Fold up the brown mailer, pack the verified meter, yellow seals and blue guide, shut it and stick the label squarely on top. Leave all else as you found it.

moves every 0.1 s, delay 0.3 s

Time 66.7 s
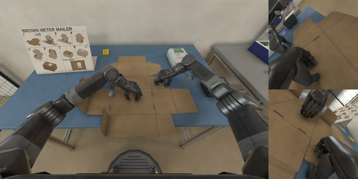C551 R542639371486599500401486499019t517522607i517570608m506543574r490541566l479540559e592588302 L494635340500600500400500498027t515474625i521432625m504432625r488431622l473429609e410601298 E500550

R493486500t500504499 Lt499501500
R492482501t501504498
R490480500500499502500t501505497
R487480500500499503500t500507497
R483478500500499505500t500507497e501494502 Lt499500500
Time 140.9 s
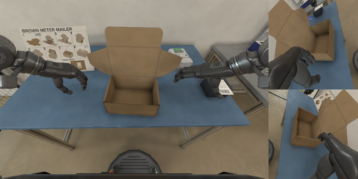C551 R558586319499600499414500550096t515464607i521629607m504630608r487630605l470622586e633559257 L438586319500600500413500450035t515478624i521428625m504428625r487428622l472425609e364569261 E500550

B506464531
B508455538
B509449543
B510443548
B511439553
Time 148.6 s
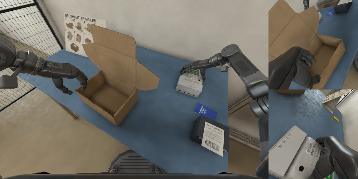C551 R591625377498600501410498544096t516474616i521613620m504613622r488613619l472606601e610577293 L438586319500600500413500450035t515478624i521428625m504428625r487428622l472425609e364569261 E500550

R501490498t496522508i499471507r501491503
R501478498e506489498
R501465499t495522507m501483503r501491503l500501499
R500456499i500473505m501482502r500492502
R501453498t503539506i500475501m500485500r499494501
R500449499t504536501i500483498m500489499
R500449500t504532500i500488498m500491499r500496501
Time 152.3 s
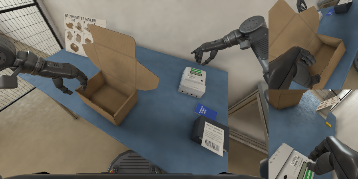C551 R591596377498600501411498545006t515529625i520549625m504550626r488564622l472606601e612565294 L438586319500600500413500450035t515478624i521428625m504428625r487428622l472425609e364569261 E500550

R505510496500499500500t500484500i500517499m500519500r500511500l501502499
R505510496t500482500i500520500m500518500r500514500l501508500
R505509496500499500500t500482500i500520500m500517499r500514500l501511500
R505510496t500481500i500521500m500518500r500517501l500513498
R505510496500499500500t500481500i500518500m500518500r500520500l500513496
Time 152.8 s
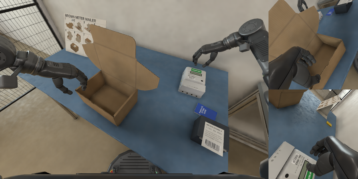C551 R592598376498600501410498544033t515522625i521569626m504572626r488571622l472578609e612566293 L438586319500600500413500450035t515478624i521428625m504428625r487428622l472425609e364569261 E500550

R504508497t500482498i500518498m500518499r500519499l500513494
R502504498t500483495i500517495m500518496r500520496l499520489
Rt500483493i500514493m500518493r500517494l499521487
R500499499t502482491i500517489m500518490r500515492l498519485
Rt498483488i500521485m500514489r500520487l497516485
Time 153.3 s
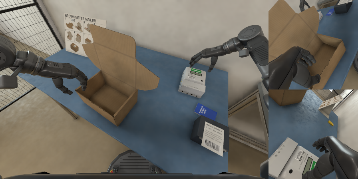C551 R594604375498600501410497543092t515493624i521601626m504600626r488598622l473594607e613569292 L438586319500600500413500450035t515478624i521428625m504428625r487428622l472425609e364569261 E500550

Rt498487489i500516486m500513489r500514490
Rt499492492r500509493
Rr500505496l499503496
Rt501498498
hold
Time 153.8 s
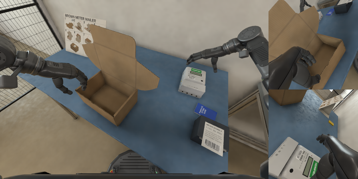C551 R594604375498600501410497543096t514469612i521626611m504625612r488626609l470622587e613569292 L438586319500600500413500450035t515478624i521428625m504428625r487428622l472425609e364569261 E500550

Rr500501499
hold
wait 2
R500517499
R500535499
R500545499
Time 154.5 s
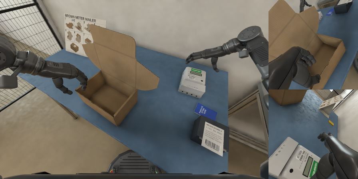C551 R594604375498600501410498543096t515464606i521629607m503630608r487631605l470623586e613569292 L438586319500600500413500450035t515478624i521428625m504428625r487428622l472425609e364569261 E500550

R500538500
R500531499
R500524499
R499513499
R499504499
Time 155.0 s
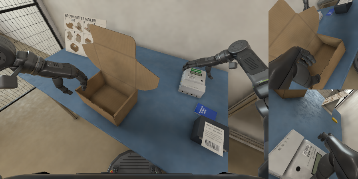C551 R594620375498600501410498543096t515464606i521629607m504630608r487631604l470623586e612575291 L438586319500600500413500450035t515478624i521428625m504428625r487428622l472425609e364569261 E500550

hold
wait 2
Rt500505504i500495504m500495504r500494505l502495506
hold
Rt500504504i500496504m500496504l502495506
Rt500498498i500497503m500496504r500495504l501495505
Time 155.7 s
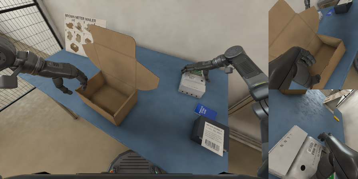C551 R594625375498600501410498543096t515464606i521629607m504630608r487631604l470623586e611578291 L438586319500600500413500450035t515478624i521428625m504428625r487428622l472425609e364569261 E500550

Ri500497504m500496504r500495504l500495505
Ri500495504m500495504r500495504l500495504
Ri500494504m500495504r500495504l500495504
Ri500492505m500495504r500495504l500495503
Rm500495504r500495504l500495504
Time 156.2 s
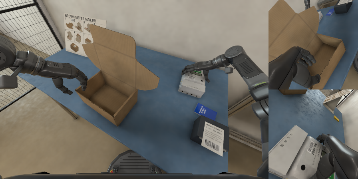C551 R594625375498600501410498543096t515465608i521623613m504623615r488623611l472615595e611578291 L438586319500600500413500450035t515478624i521428625m504428625r487428622l472425609e364569261 E500550

Ri500495503m500494503r500494504l500495504
Ri500500499m500494503r500493504l500495503
Rt500501501i500498501m500498500r500497501l500499500
Rt500511507i500492503m500496500r500496501l500501499
Rt501522513i500484506m500492501r500494502
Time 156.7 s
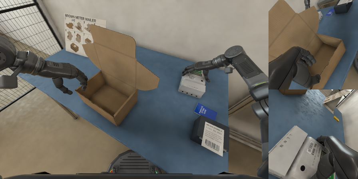C551 R594625375497600501410497543096t515464607i521616618m504616620r488616617l472607600e611578291 L438586319500600500413500450035t515478624i521428625m504428625r487428622l472425609e364569261 E500550

Rt501531516i500479506m500488502r500493502l500499501
Rt500523510i500481505l500499501
Rt499526508i500475507m501482504r500492503
R501501499t499526508i499473508m501481505
Ri499472508m501480505r501490503l500498501
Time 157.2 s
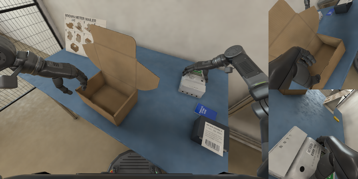C551 R594625375498600501410498543096t516473616i521613619m504613621r488613618l472606601e611578291 L438586319500600500413500450035t515478624i521428625m504428625r487428622l472425609e364569261 E500550

Rt498526508i499471508r501489503
hold
Rt497526508i500471507m500480503l500501500
hold
Rt497525508m501481503
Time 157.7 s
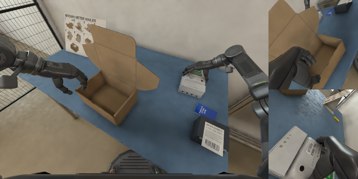C551 R594624375497600501409497542096t516474616i521613620m504613623r488613619l472605602e611577291 L438586319500600500413500450035t515478624i521428625m504428625r487428622l472425609e364569261 E500550

Rt497524508l500498501
hold
R502499498t496523507r500490503
R502497498
R502494498t497523507r500490503l500501499
R502491499
R500488499r501489503
R499487500
hold
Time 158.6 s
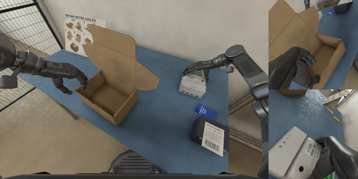C551 R594624374497600500410497543096t517473616i521612621m504612623r488611619l472604602e611577291 L438586319500600500413500450035t515478624i521428625m504428625r487428622l472425609e364569261 E500550

R499492500
hold
R499495499t494523507i499472506m501481502r501488503
hold
R500495498
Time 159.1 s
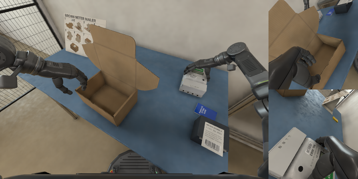C551 R594621375498600501410498543096t517473616i521612621m504611623r488611619l472605601e611576291 L438586319500600500413500450035t515478624i521428625m504428625r487428622l472425609e364569261 E500550

R500492499e502494499
R499489499
R499487499
R499487499t493523507i500471506r501487504
R500487499
R500488499
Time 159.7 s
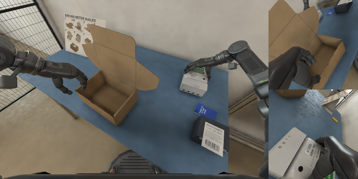C551 R594619374498600501410497543096t517473616i521612621m504611623r488611619l472605601e612575291 L438586319500600500413500450035t515478624i521428625m504428625r487428622l472425609e364569261 E500550

R500488499m501481503r501485504
R499489499
hold
hold
hold
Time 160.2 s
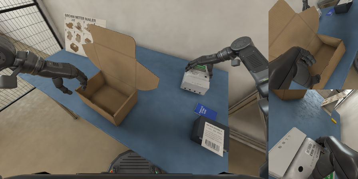C551 R594614375498600501410497543096t517473616i521611621m504611624r488611620l472605601e612573291 L438586319500600500413500450035t515478624i521428625m504428625r487428622l472425609e364569261 E500550

R500489499
R499480499
R499468499
R499463498
R500458498
R499461498
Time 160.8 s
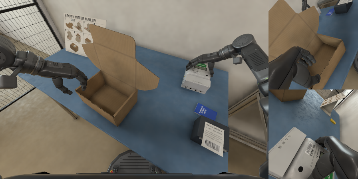C551 R594611375497600501410497543096t517472616i521611622m504611624r488610620l472605601e613571291 L438586319500600500413500450035t515478624i521428625m504428625r487428622l472425609e364569261 E500550

R499473499
R499487499
hold
hold
B499503497
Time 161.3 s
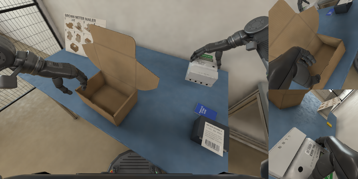C551 R594595374498600501410497543096t517472616i522611622m504611624r488610620l472605601e613565293 L438586319500600500413500450035t515478624i521428625m504428625r487428622l472425609e364569261 E500550

B497510489
B493521477
B490533466
B487544455
B486552447
